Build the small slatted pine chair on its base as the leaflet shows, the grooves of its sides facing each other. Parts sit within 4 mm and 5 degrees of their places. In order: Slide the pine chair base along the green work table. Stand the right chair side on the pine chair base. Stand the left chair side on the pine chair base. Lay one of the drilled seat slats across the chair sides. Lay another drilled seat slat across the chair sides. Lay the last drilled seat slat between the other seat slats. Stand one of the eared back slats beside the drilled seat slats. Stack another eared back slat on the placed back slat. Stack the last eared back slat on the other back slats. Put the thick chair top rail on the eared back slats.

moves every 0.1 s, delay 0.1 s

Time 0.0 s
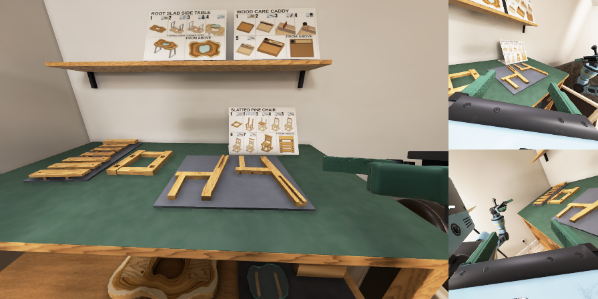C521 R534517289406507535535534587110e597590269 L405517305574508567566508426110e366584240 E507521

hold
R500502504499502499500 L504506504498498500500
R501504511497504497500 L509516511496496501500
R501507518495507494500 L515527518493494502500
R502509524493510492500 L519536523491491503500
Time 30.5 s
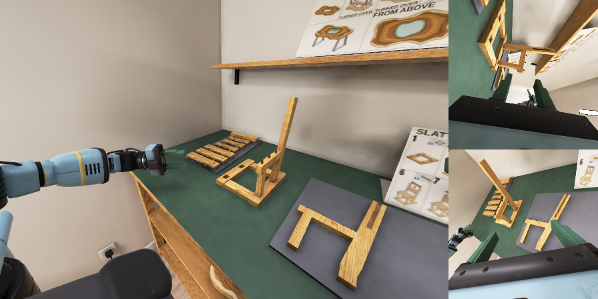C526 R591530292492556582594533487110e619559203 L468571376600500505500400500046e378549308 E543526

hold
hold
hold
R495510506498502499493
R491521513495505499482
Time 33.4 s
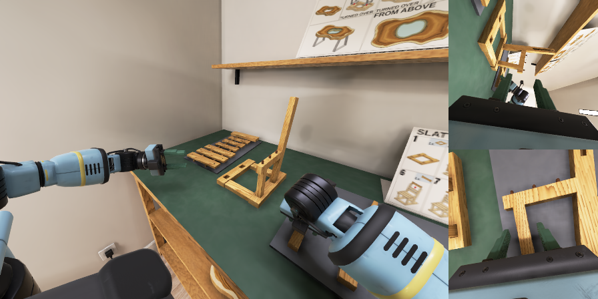C526 R566601330535586537574500432056e585567243 L468571376600500505500400500046e378549308 E543526

hold
hold
R500500500500500500460
R500500500500500500460
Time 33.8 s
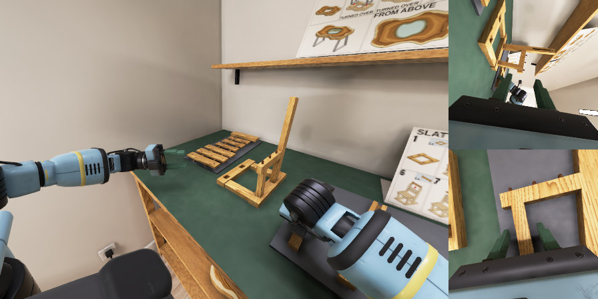C526 R566603330535586537574500432056e585569243 L468571376600500505500400500046e378549307 E543526

R500500500499500500460
R500500500499500500464
hold
hold
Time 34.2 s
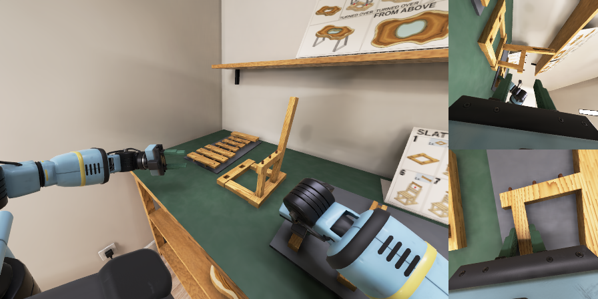C526 R566603330535586537574499432026e585569243 L468571376600500505500400500046e378549307 E543526

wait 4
R500488500 L507491496502502502500
R500475500501500500500 L514481492504504505500
R498464500502498499500 L520472488506506507500
R496460500503495498500 L524466485507508508503
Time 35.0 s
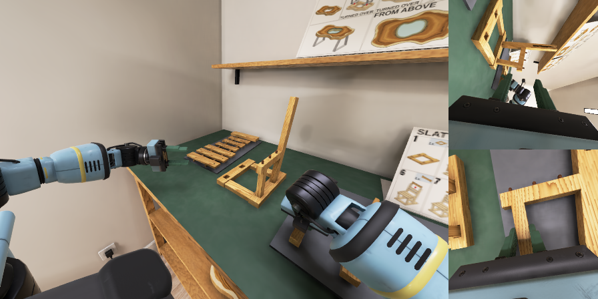C526 R566597330534586538574501432026e586566244 L472566374600505501505400496046e378548307 E543526

R492457501507490498500 L527464484507509509500
R489458501509487498500 L527463485507509509500
R488460501510486498500 L527463485507509509500
R488459502510486499500 L526463485507508509500
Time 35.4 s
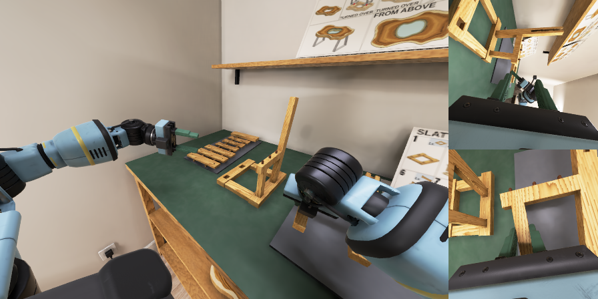C526 R562578330528581551584505445026e589559243 L484550367598518489516403484049e381546312 E543526

R486459502510485499500 L526463485508508509500
R486460501510485498500 L526462485508509509500
R487461501511486498500 L525463485507509508500
R487460501511486499500 L526463485507509508500
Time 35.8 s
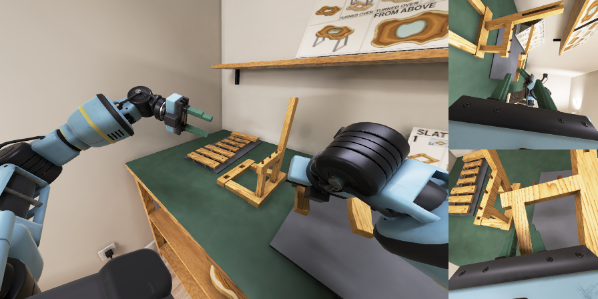C526 R556561331515572568594511467026e593554240 L495533361592533480526408470049e391546322 E543526

R486463500510486499500e504495497 L526463485507508509500e542488529
R486467500510486499500e505495496 L526463485508508509500e545480526
R486470500511486499500 L525462485508509509500e547475521
R487471500511486499500 L526463485507509509500
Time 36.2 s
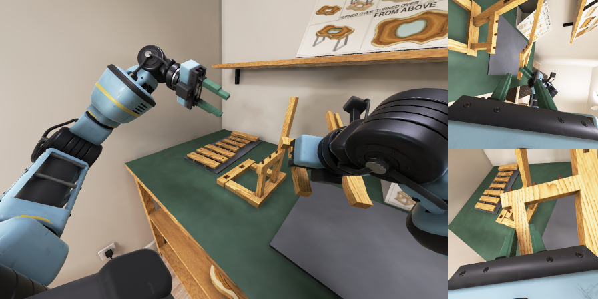C526 R549546331499561579599513491026e595551238 L507517354583548473533417456049e409542335 E543526

R486474499511485499500 L525464486507508508500
R486476499511485499500 L523467487507508508500
R486478499511486499500 L518473489506506507500
R486479499510487499500 L513481492504504504500
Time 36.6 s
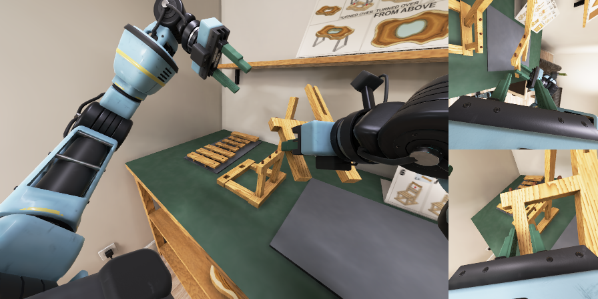C526 R543534331481548586598511516026e597551237 L517502348573561468537427443049e431528340 E543526

R485480499510486499500 L507490496502502502500
R485479499511486499500
R486480498511486499500
R486481498510486499500
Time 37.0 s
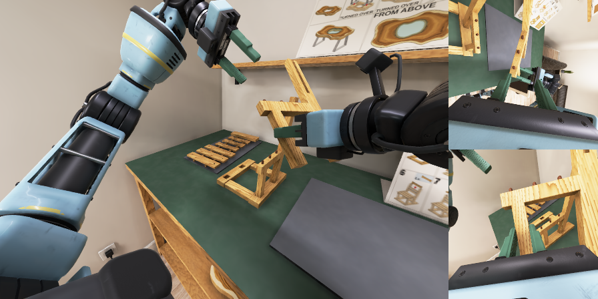C526 R536526331462535586592506538026e597553236 L520498347570564468538429440049e438522340 E543526

R488484498508488500500
R492487498507492500500
R495493499504496500500
R498498500502499500500
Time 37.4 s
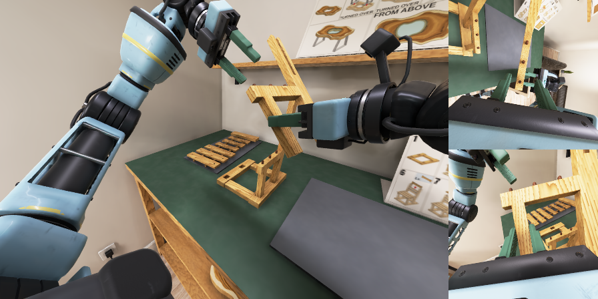C526 R532520330449527582585500553026e597554237 L520498347570564468538429440049e438522340 E543526

hold
hold
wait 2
L500500501
hold
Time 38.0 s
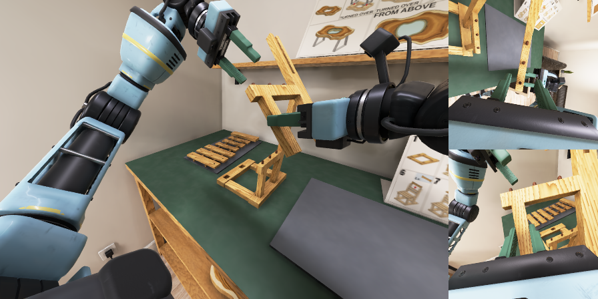C526 R532520330449526582585500553026e596554237 L520498347570564468538429440049e438522340 E543526

hold
hold
L505507496499500500500
L511513493
L513515492498499501500
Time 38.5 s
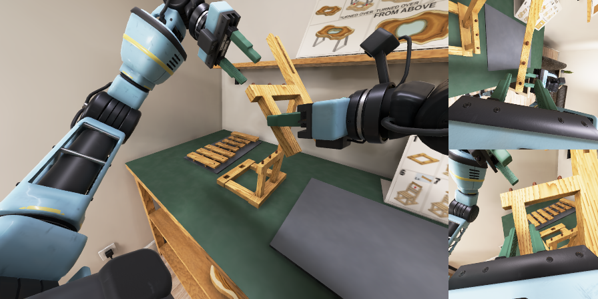C526 R532520330449526582585500553026e596554237 L521499347570564468538429441049e438523340 E543526

L514516492498499501500
L514515492
L514514493499500500500
L513512493
